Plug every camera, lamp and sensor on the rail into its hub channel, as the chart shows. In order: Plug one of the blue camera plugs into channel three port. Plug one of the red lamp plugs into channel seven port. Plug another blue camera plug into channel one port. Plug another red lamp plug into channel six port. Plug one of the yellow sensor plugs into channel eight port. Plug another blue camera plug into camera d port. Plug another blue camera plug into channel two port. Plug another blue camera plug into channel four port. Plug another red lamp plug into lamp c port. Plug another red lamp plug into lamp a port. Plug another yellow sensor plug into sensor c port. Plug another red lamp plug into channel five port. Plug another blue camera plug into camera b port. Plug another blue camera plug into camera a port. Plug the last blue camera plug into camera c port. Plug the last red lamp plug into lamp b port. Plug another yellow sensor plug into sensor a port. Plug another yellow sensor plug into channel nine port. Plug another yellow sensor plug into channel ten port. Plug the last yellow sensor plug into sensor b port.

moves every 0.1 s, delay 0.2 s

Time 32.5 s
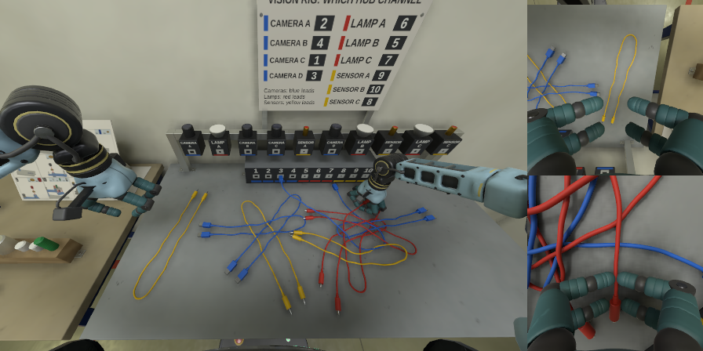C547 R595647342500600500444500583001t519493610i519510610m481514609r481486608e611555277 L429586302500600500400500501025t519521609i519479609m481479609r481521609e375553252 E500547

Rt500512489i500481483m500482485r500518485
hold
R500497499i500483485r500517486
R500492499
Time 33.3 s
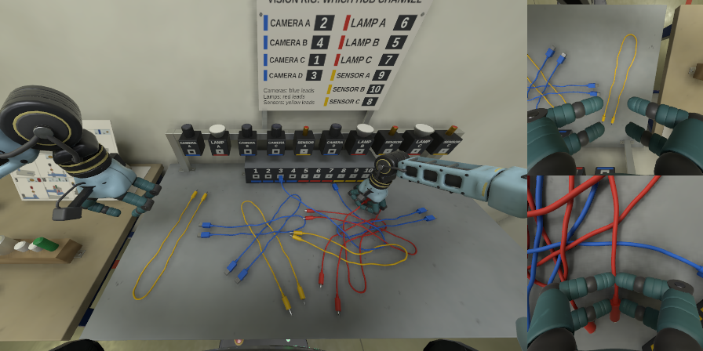C547 R595643342500600500444500583000t519493608i519507608m481512608r481489607e612553276 L429586301500600500400500501025t519521609i519479609m481479609r481521609e375553251 E500547

R500489499
hold
hold
R500499499
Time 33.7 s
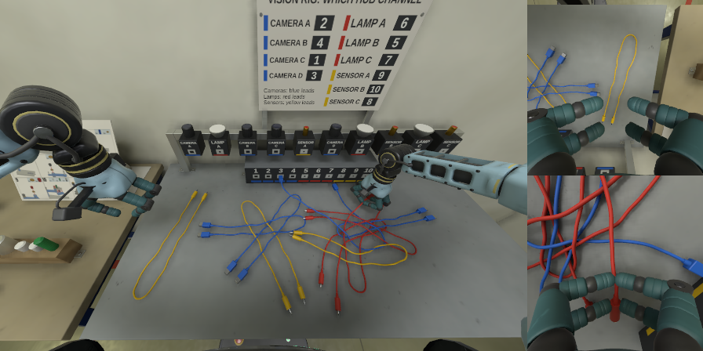C547 R595639342500600500444500583000t519493608i519507608m481512608r481489607e613552275 L429586302500600500400500501025t519521609i519479609m481479609r481521609e375553252 E500547

hold
hold
R495494500500494499500
R488487501500487499500
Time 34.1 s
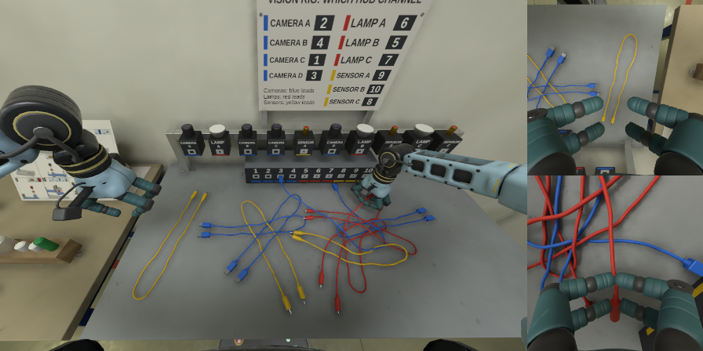C547 R595639342500600500444500583000t519493608i519507608m481512608r481489607e613552275 L429586301500600500400500501025t519521609i519479609m481479609r481521609e375553252 E500547

R478479502501476499500
R469475503501467500500
R464481504501461500500
R462490505501458500500
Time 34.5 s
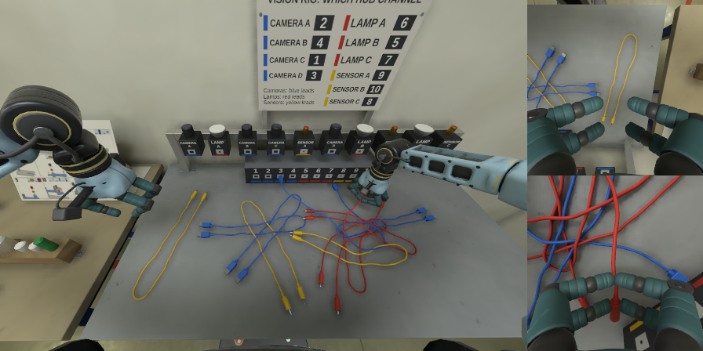C547 R589633343501600500425500566000t519493608i519507608m481512608r481489607e612549275 L429586301500600500400500501025t519521609i519479609m481479609r481521609e375553252 E500547

R463502505501458499500
R464510505502459500500e483502518
R469516510501465500500
R476517516501473501500
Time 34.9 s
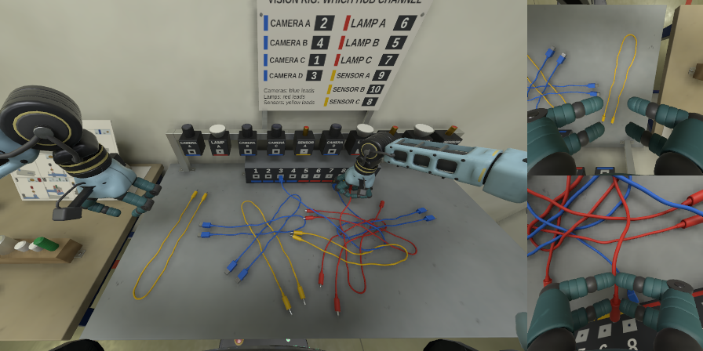C547 R575632345501600502402501520000t519493608i519507608m481512608r481489607e608549280 L429586301500600500400500501025t519521609i519479609m481479609r481521609e375553252 E500547

R485513519501484500500
R493509516t500511491
R499504510501498500500
R501501505
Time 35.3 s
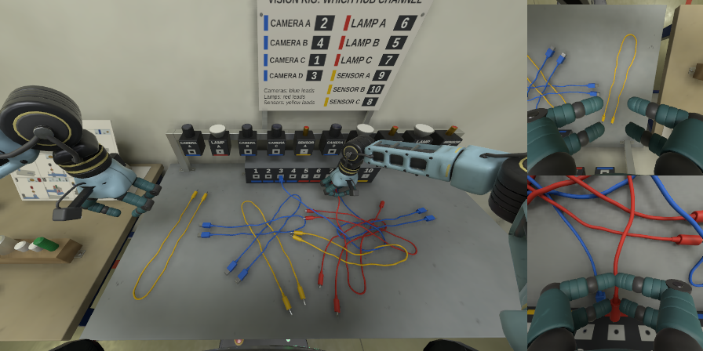C547 R569637351500600503400500494000t519494607i519506607m481512608r481489607e601552287 L429586301500600500400500501025t519521609i519479609m481479609r481521609e375553251 E500547

R501500502
hold
hold
hold
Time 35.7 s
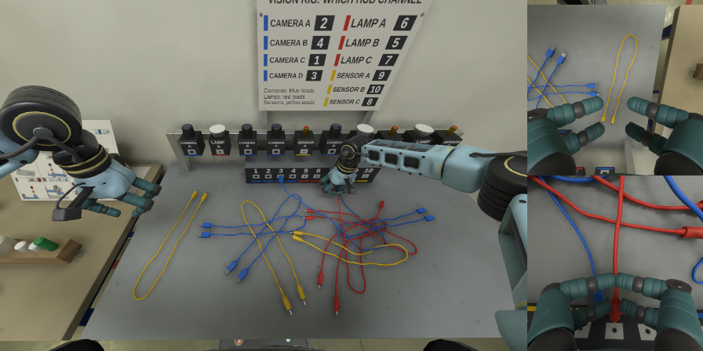C547 R569638353500600503400500494000t519494607i519506607m481512608r481489607e599553288 L429586301500600500400500501025t519521609i519479609m481479609r481521609e375553252 E500547

hold
hold
R500499505
R499499511
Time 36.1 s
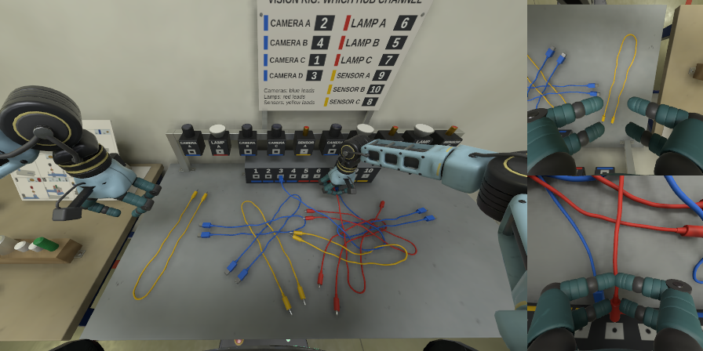C547 R569638353500600503400500494000t519494607i519506607m481512608r481489607e599553288 L429586301500600500400500501025t519521609i519479609m481479609r481521609e375553251 E500547

R499500513
R499500510
R500499508
R500499507
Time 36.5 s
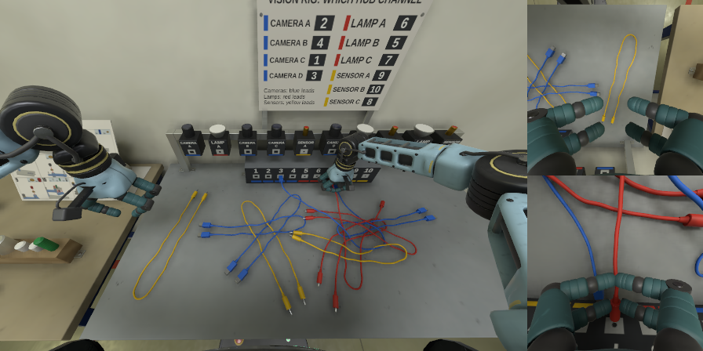C547 R569638357500600503400500494000t519494607i519506607m481512608r481489607e596554290 L429586301500600500400500501025t519521609i519479609m481479609r481521609e375553251 E500547

hold
hold
hold
hold
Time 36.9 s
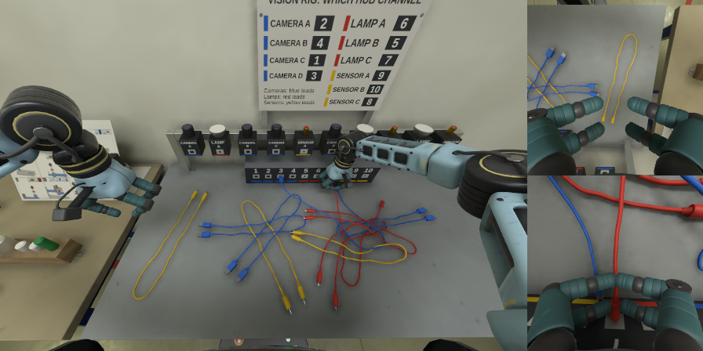C547 R568638359500600503400500494000t519494607i519506607m481512608r481489607e595555291 L429586302500600500400500501025t519521609i519479609m481479609r481521609e375553252 E500547

R501499503
R501499505
R500499508
R500499510
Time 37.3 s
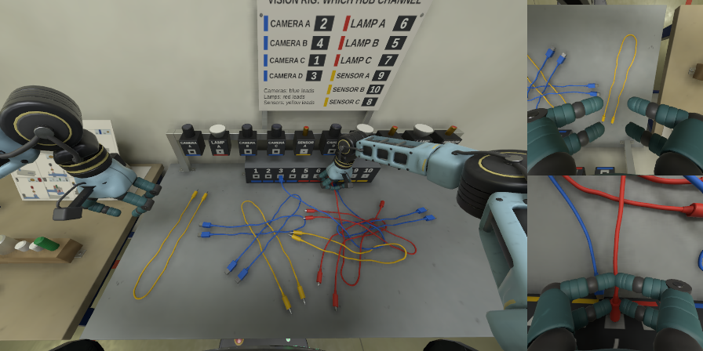C547 R569638360500600503400500494000t519494607i519506607m481512608r481489607e594555292 L429586302500600500400500501025t519521609i519479609m481479609r481521609e375553252 E500547

hold
R500500507
hold
hold
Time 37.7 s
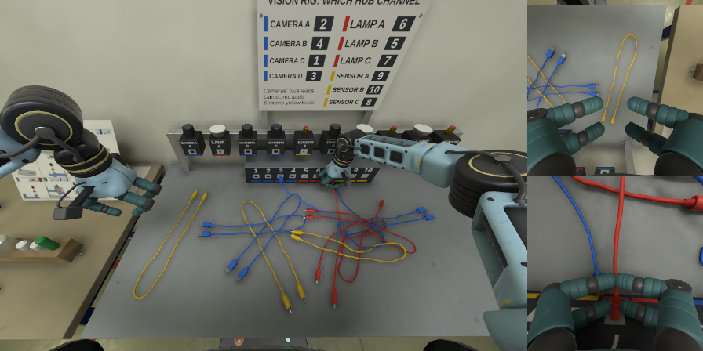C547 R568638362500600503400500494000t519494607i519506607m481512608r481489607e593556293 L429586302500600500400500501025t519521609i519479609m481479609r481521609e375553253 E500547

hold
R501499502
R501498498t500507494i500489490m500487489r500513490
R501489492t500496499i500501498m500497496r500502497
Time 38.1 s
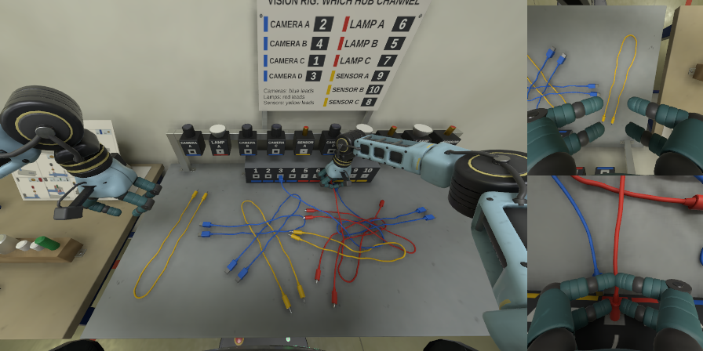C547 R568638362500600504400500494000t519494607i519506607m481512608r481489607e593556293 L429586302500600500400500501025t519521609i519479609m481479609r481521609e375553253 E500547

R502477484t500489501i500512502m500507501r500493501
R509463471499497500500t500488501i500515502m500509501r500490501
R518459461498493500500t500488502i500515502m500510503r500490503
R525479459497490500500t500494501i500507501m500505502
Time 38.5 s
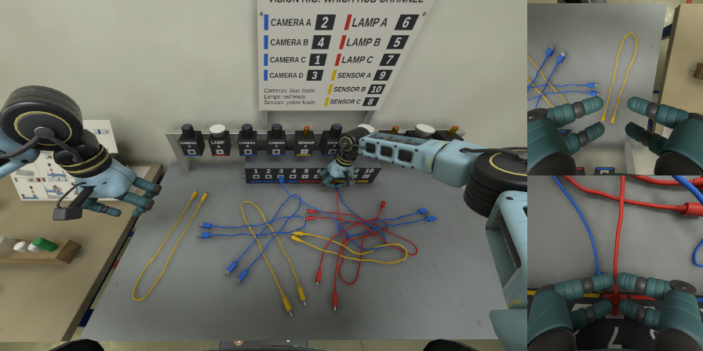C547 R569632356500600504400501493013t519485608i519514608m481516608r481485607e599551287 L429586301500600500400500501025t519521609i519479609m481479609r481521609e375553250 E500547

R526506464496490500500m500502501r500498501
R519522477496492500500
R511522489
R504514496
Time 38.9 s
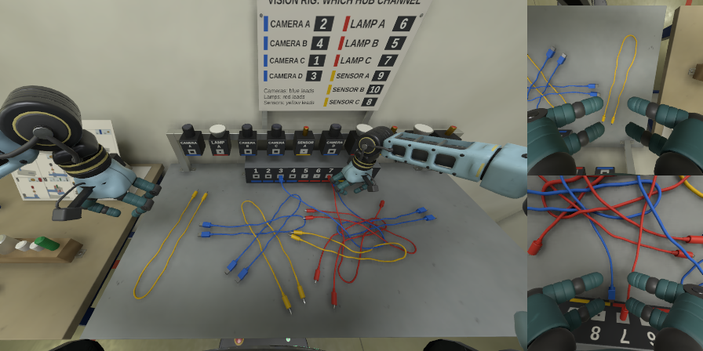C547 R577629345500600501402500482026t519479609i519521609m481520609r481479609e609549279 L429586302500600500400500501025t519521609i519479609m481479609r481521609e375553252 E500547

R500506497
hold
R500500498
hold
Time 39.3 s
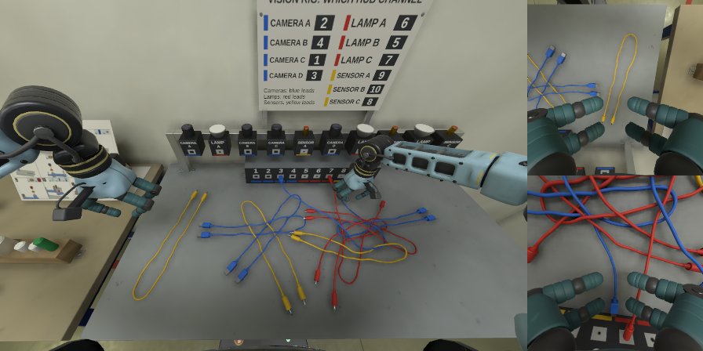C547 R578633343500600500402500481026t519479609i519521609m481521609r481479609e609550279 L429586301500600500400500501025t519521609i519479609m481479609r481521609e375553251 E500547

hold
hold
R500504499497500499500t500505500i500495500m500495500r500505500
R500509500493500499500
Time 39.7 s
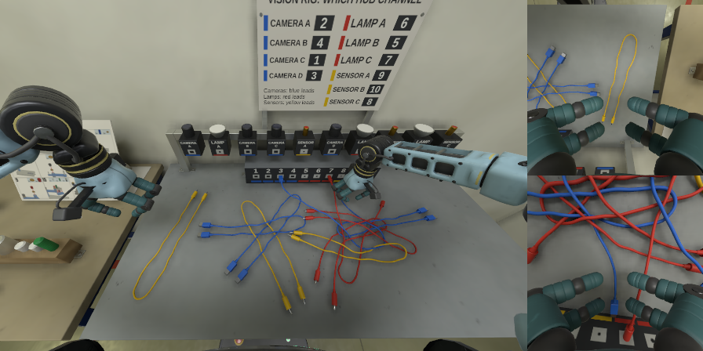C547 R578633343500600500402500481026t519479609i519521609m481521609r481479609e609550279 L429586301500600500400500501025t519521609i519479609m481479609r481521609e375553251 E500547

R500517501488500498500t500505500i500495500m500495500r500505500
R499521502485500497500t500505500i500495500m500495500r500505500
R499523501488500498500t500505500i500495500m500495500r500505500
R499522500493500499500t500505500i500495500m500495500r500505500
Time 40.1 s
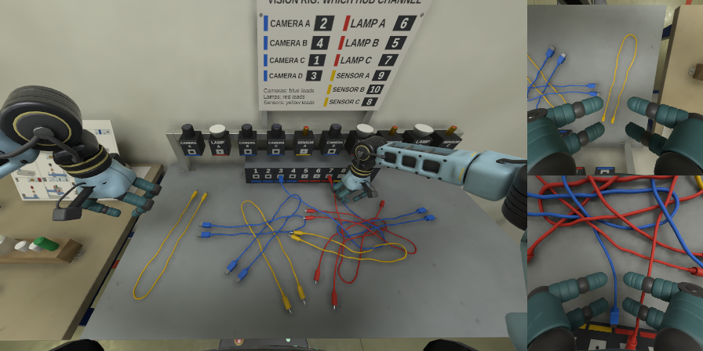C547 R578638344502599487402500481014t519485609i519516609m481515609r481485609e603554285 L429586302500600500400500501025t519521609i519479609m481479609r481521609e375553252 E500547

R500517499t500505500i500495500m500495500r500505500
R500511498t500505500i500495500m500495500r500505500
R500505499t500505500i500495500m500495500r500505500
R500502499t500505500i500495500m500495500r500505500
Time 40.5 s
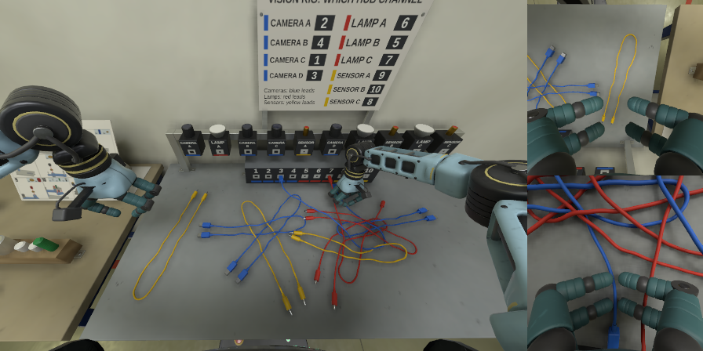C547 R578645344503598480402499481002t519492609i519510609m481509609r481491609e598558288 L429586301500600500400500501025t519521609i519479609m481479609r481521609e375553251 E500547

Rt500505500i500495500m500495500r500505500
Rt500505500i500495500m500495500r500505500
Rt500505499i500494499m500494499r500506499
Ri500493498
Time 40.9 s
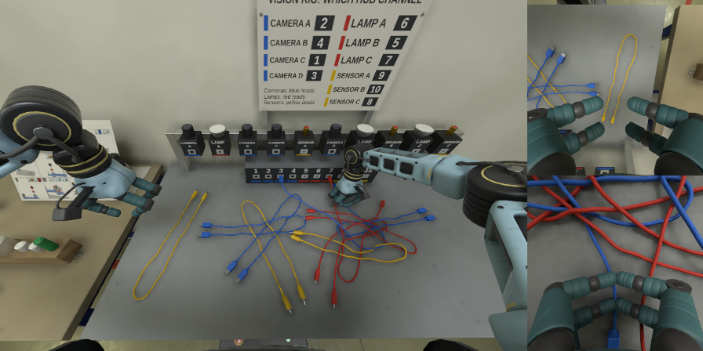C547 R578646344503598481402499481000t519496611i519507611m481506611r481494611e598558288 L429586301500600500400500501025t519521609i519479609m481479609r481521609e375553251 E500547

Rt500504496i500495495m500495496r500505496
Rt500508493i500488490m500489491r500511491
Rt500512489i500482483m500483484r500517484
Rt500514486i500479478m500479478r500521478
R504501496i500479479r500520479
R509500492m500480479r500520479
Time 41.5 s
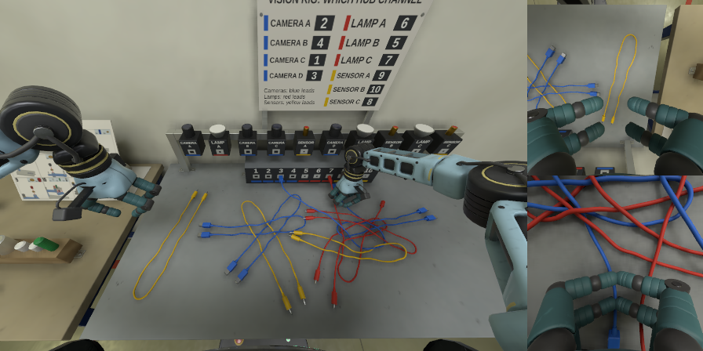C547 R578646344503598481402499481000t519497610i519507611m481506611r481495611e598558288 L429586301500600500400500501025t519521609i519479609m481479609r481521609e375553251 E500547

R516500486t500513488
R522499482
R524498479
R526498479
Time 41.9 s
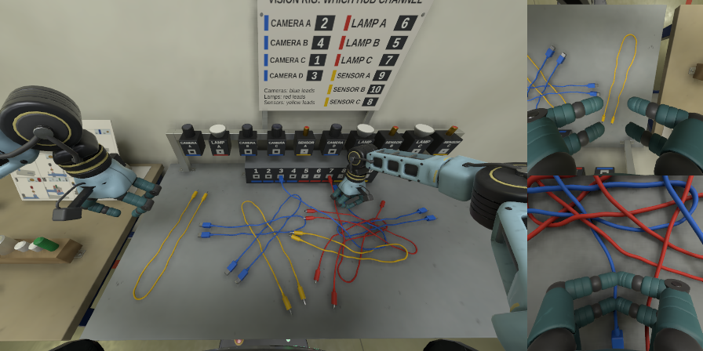C547 R582646341503598481402499481000t519497609i519506610m481505611r481495611e603557285 L429586301500600500400500501025t519521609i519479609m481479609r481521609e375553251 E500547

R524498480
R522499481
R518500484
R512500489
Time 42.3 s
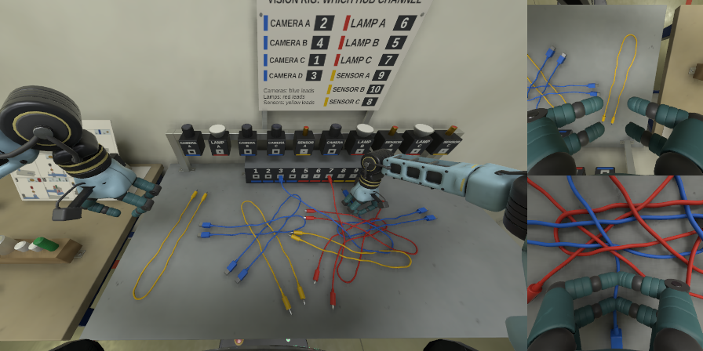C547 R590645334503598481402499481000t519497609i519506610m481505611r481495611e610556278 L429586301500600500400500501025t519521609i519479609m481479609r481521609e375553252 E500547

R507500493
hold
hold
hold
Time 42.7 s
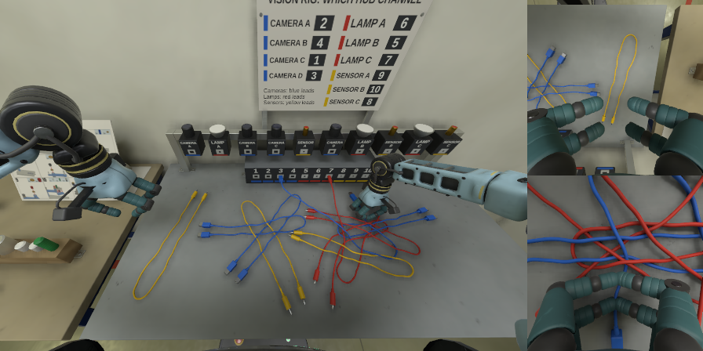C547 R594645331503598481402499481000t519497609i519506610m481505611r481495611e612556276 L429586302500600500400500501025t519521609i519479609m481479609r481521609e375553252 E500547

hold
R500492499t500511490i500482482m500482482r500517482
R500483499501500500500t500500496i500494491m500494491r500506491
R500474499507500501500t500490499i500508497m500509497r500490497
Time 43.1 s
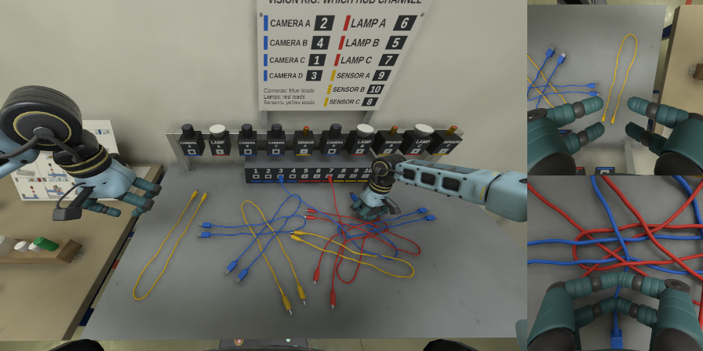C547 R595645330503598481402499481000t519497609i519506610m481505611r481495611e612556275 L429586301500600500400500501025t519521609i519479609m481479609r481521609e375553252 E500547

R500470498513500502500t500487500i500514499m500515499r500485499
R500475497514500502500t500489501m500515501r500485501
R500483497512500502500t500490501m500509501r500491501
R500492498
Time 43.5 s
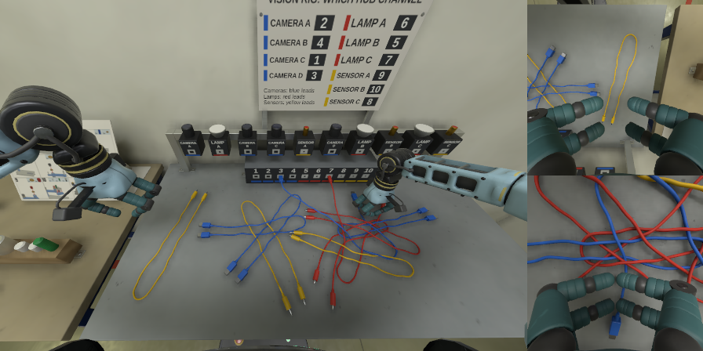C547 R595636330502600491402500481011t519487608i519515608m481514609r481485609e618552267 L429586301500600500400500501025t519521609i519479609m481479609r481521609e375553251 E500547

R500496499503500501500
hold
hold
hold
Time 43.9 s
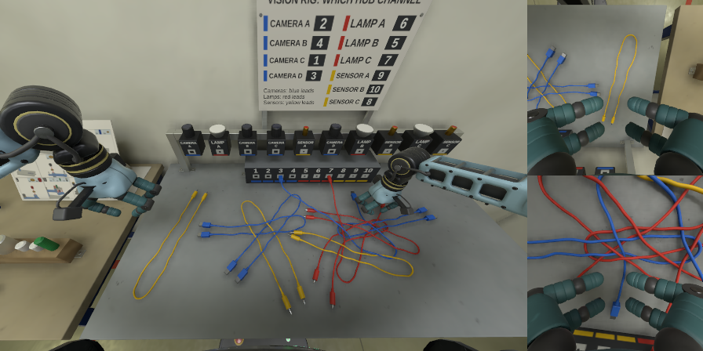C547 R595633331501600499402500481025t519479609i519520609m481520609r481480609e620552264 L429586302500600500400500501025t519521609i519479609m481479609r481521609e375553252 E500547

R490492500500493500500
R478484501500484500500
R463476503500472500500
R452474504500463500500
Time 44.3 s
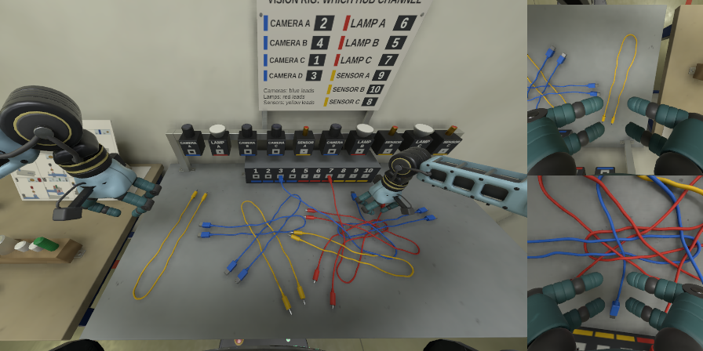C547 R593632331501600499403500476025t519479609i519520609m481520609r481479609e620551264 L429586302500600500400500501025t519521609i519479609m481479609r481521609e375553252 E500547

R446480504500458501500e483490525
R444489504500456501500e480490527
R444498504500456501500
R444505504500457501500
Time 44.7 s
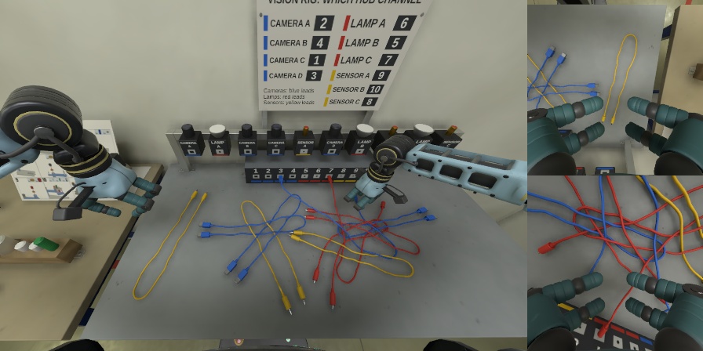C547 R576624332501600500423500436025t519479609i519520609m481520609r481479609e615548272 L429586302500600500400500501025t519521609i519479609m481479609r481521609e375553252 E500547

R448513504500459501500
R454520503500464501500
R469521502500475501500
R484519500501487500500
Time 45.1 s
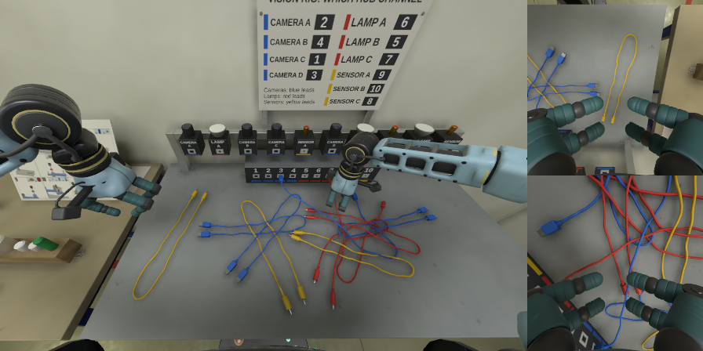C547 R557626334501600499466500406025t519479609i519520609m481520609r481479609e605548283 L429586302500600500400500501025t519521609i519479609m481479609r481521609e375553252 E500547

R495512499
R499506499
R500502499500500501500
hold
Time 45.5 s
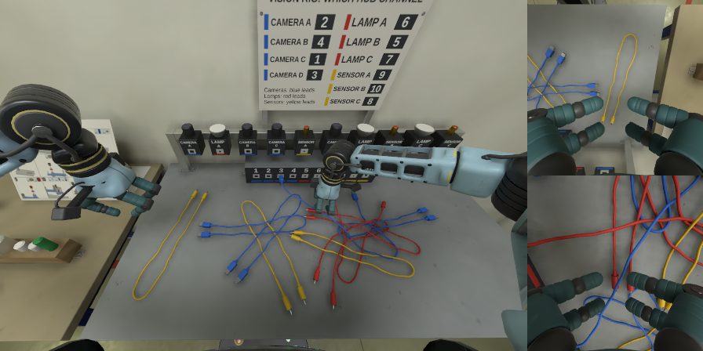C547 R551632335501600500482500402025t519479609i519520609m481520609r481479609e602550285 L429586301500600500400500501025t519521609i519479609m481479609r481521609e375553252 E500547

hold
hold
R492500501
R482500503
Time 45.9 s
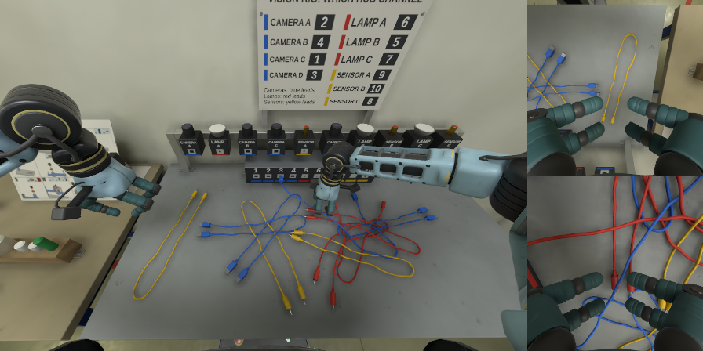C547 R550633335500600499482499402025t519479609i519520609m481520609r481479609e602550285 L429586301500600500400500501025t519521609i519479609m481479609r481521609e375553252 E500547

R467501506
R457502508
R452505509
R454510508e460506520
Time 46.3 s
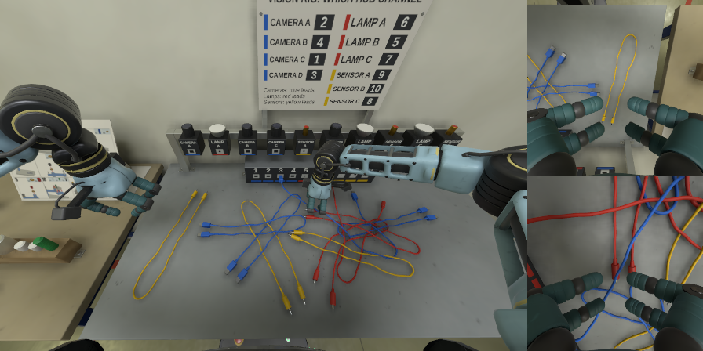C547 R540633337500600499482499402025t519479609i519520609m481520609r481479609e595551291 L429586302500600500400500501025t519521609i519479609m481479609r481521609e375553252 E500547

R467521505
R481528503
R493527500
R500520499
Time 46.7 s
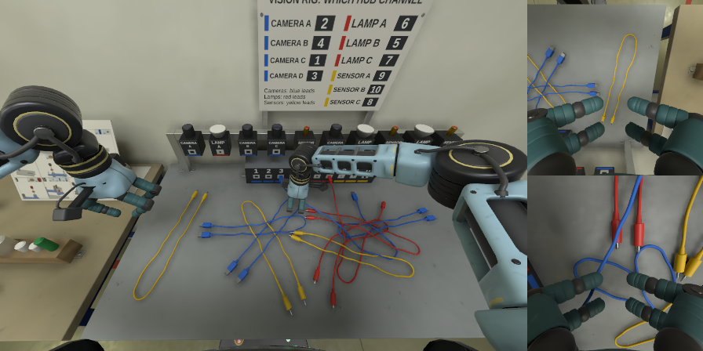C547 R528640340501600499482499402025t519479609i519520609m481520609r481479609e583556296 L429586301500600500400500501025t519521609i519479609m481479609r481521609e376553251 E500547

R509511498
R518505496
R527502494
R533501493
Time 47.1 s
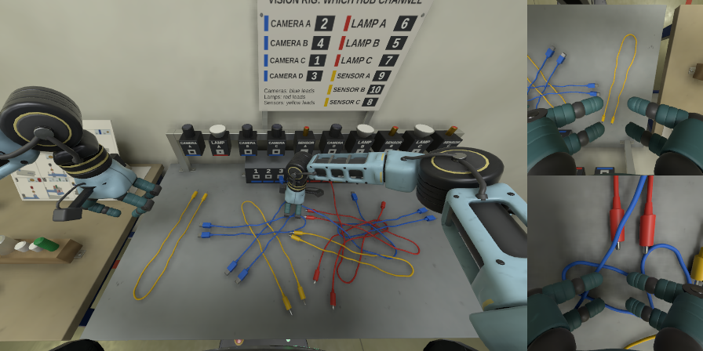C547 R529646339500600499482499402025t519479609i519520609m481520609r481479609e584558296 L429586301500600500400500501025t519521609i519479609m481479609r481521609e376553251 E500547

R535501493
R535501493t500501500
R535500493500500500500
R534500493
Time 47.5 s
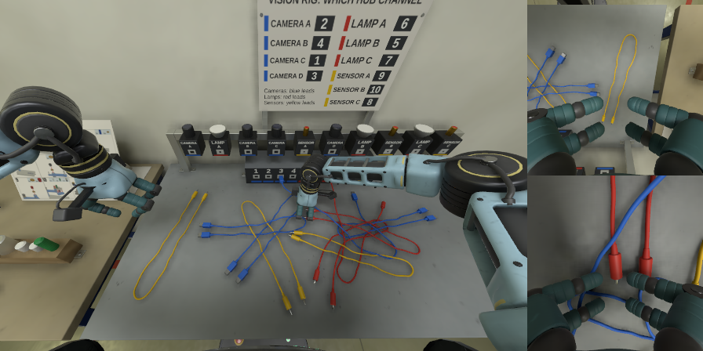C547 R541646337500600500482500402025t519479609i519520609m481520609r481479609e593557292 L429586301500600500400500501025t519521609i519479609m481479609r481521609e375553251 E500547

R528500494
R521500496
R512500498
R505501499
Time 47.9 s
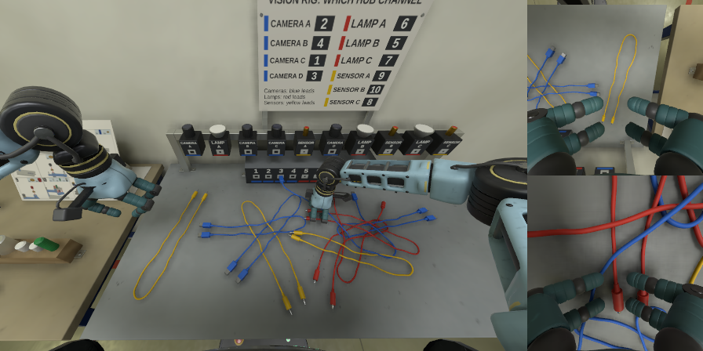C547 R551646336500600500483500402024t519480609i519520609m481520609r481479609e600556288 L429586301500600500400500501025t519521609i519479609m481479609r481521609e375553252 E500547

R499503499t500499500
R497505499
R497505499
Rm500501501
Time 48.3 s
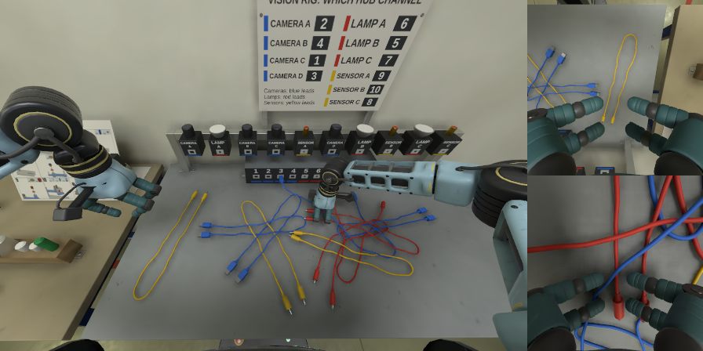C547 R551647335500600500482500402025t519479609i519520609m481520609r481480609e600557287 L429586301500600500400500501025t519521609i519479609m481479609r481521609e375553252 E500547

hold
R500502499
Rm500502502
Rr500499501
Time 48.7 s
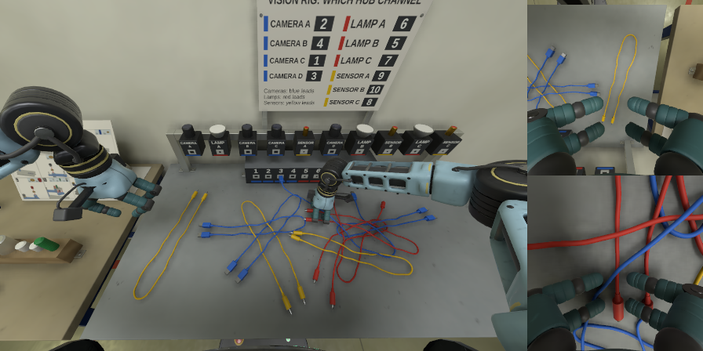C547 R551647336500600500482500402025t519479609i519520609m481520608r481480609e599557288 L429586302500600500400500501025t519521609i519479609m481479609r481521609e375553252 E500547

Rt500500501
R500501499m500503502
R500494499
R500484499
R499470499m500501501r500499501
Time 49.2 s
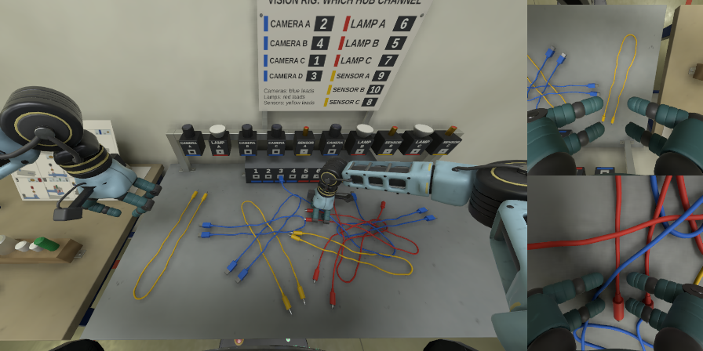C547 R551647336500600499482499402025t519479609i519520609m481521609r481480609e600557288 L429586302500600500400500501025t519521609i519479609m481479609r481521609e375553252 E500547

R496462499m500499500e502481498
R483469498500499500500m500499499
R468481498500498500500r500500499
R457492498500498500500m500499499
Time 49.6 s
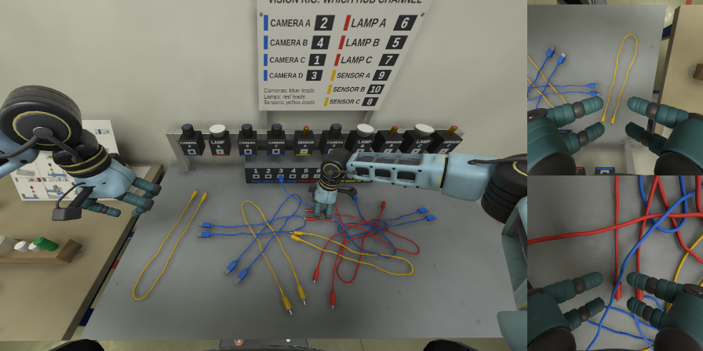C547 R549635336500600500483500402025t519479610i519520609m481522610r481479610e600551287 L429585301500600500400500501025t519521609i519479609m481479609r481521609e375553252 E500547

R453498498500498500500
R455499497500498500500
R460500497
R471499497500499501500
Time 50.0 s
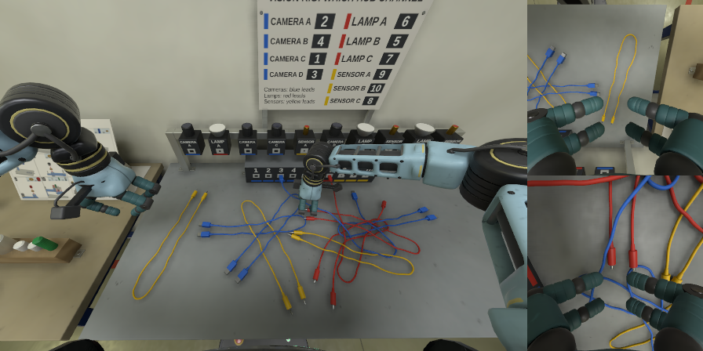C547 R533633335501600500485500401025t519479610i519520609m481521609r481479609e591550293 L429585301500600500400500501025t519521609i519479609m481479609r481521609e376553252 E500547

R480499498
R490500499501499501500
R496501499
R499506499
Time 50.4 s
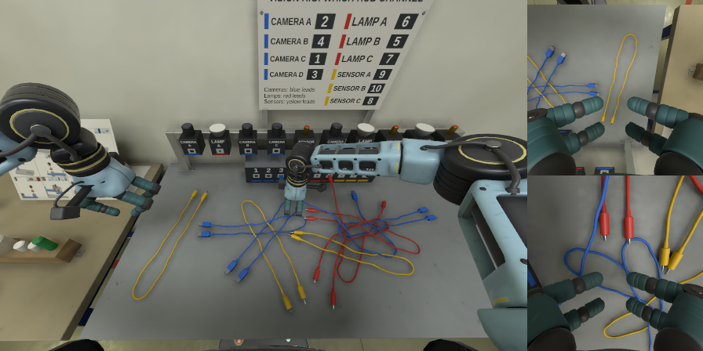C547 R525633335500600500486500401025t519479610i519520609m481521609r481479609e585551296 L429585301500600500400500501025t519521609i519479609m481479609r481521609e376553252 E500547

R501513499500500500500
R501523499
R501529499
R501526498
